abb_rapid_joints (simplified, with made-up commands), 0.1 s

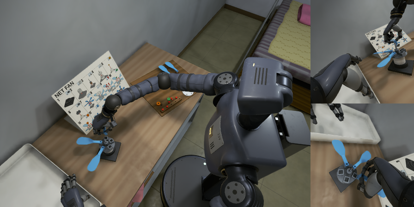R joints 62 23 -60 79 53 -73 28, 629 -64 150, -17 4 -98, 92 37 -15, 2, tips 18 34 106, 20 57 108, 7 45 62, -10 42 56, -22 42 51. L joints 48 41 -46 64 120 -46 -56, 668 213 151, 16 -54 -82, -67 55 -50, 96, tips 15 12 123, 21 -106 124, 4 -106 125, -13 -107 122, -28 -104 102. Torso joints 723. Base. Camera 358 361 1088, 2 -57 -82, -99 -11 5
T_ROB_R: MoveAbsJ [62.0,22.6,-60.5,79.1,53.2,-73.0,27.8], v10, fine, tool0;
T_ROB_R: g_MoveTo 2.5;
T_ROB_R: Set_thumb [17.8,33.7,106.3];
T_ROB_R: Set_index [19.6,57.4,108.4];
T_ROB_R: Set_middle [6.6,44.9,62.4];
T_ROB_R: Set_ring [-9.7,42.0,56.1];
T_ROB_R: Set_little [-22.0,42.0,50.7];
T_ROB_L: MoveAbsJ [47.8,41.0,-45.9,63.9,120.3,-46.4,-55.8], v10, fine, tool0;
T_ROB_L: g_MoveTo 96.0;
T_ROB_L: Set_thumb [15.1,12.0,123.1];
T_ROB_L: Set_index [21.1,-105.7,124.2];
T_ROB_L: Set_middle [4.0,-106.2,125.3];
T_ROB_L: Set_ring [-12.5,-106.9,121.5];
T_ROB_L: Set_little [-28.1,-104.4,102.2];
Set_torso [722.9];
Set_base [0.0,0.0,0.0];

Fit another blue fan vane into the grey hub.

T_ROB_R: MoveAbsJ [61.5,20.4,-61.1,76.2,51.7,-71.4,27.8], v150, fine, tool0;
T_ROB_R: g_MoveTo 0.5;
T_ROB_R: Set_thumb [18.5,42.6,101.8];
T_ROB_R: Set_index [20.4,47.0,102.7];
T_ROB_R: Set_middle [6.6,45.0,62.4];
T_ROB_R: Set_ring [-9.8,42.2,56.0];
T_ROB_R: Set_little [-21.4,41.2,51.2];
T_ROB_L: MoveAbsJ [47.8,41.0,-46.0,64.0,120.2,-46.3,-55.7], v10, fine, tool0;
